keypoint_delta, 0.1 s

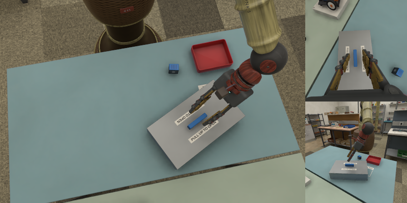R 167 749 178, -42 86 -30, -59 0 80, 45. Camera 914, 1 96 28, 100 -1 0

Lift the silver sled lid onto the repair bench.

R500505500503501498502502497
